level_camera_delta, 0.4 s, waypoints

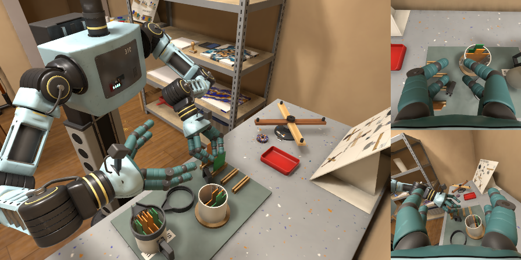R -64 328 363, 70 7 71, 67 28 -69, 112, tips 19 -66 131, 19 66 131, -19 66 131, -19 -66 131. L 45 501 533, 49 70 -52, -72 -1 -69, 26, tips 19 21 130, 19 -21 130, -19 -21 131, -19 21 130. Base. Camera 663, -1 60 80, 100 2 0

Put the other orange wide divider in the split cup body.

R500500500500500500500t500500500i500500500m500500500r500500500 L492506615503499502505t500502501i500497501m500497501r500503501 B500500500
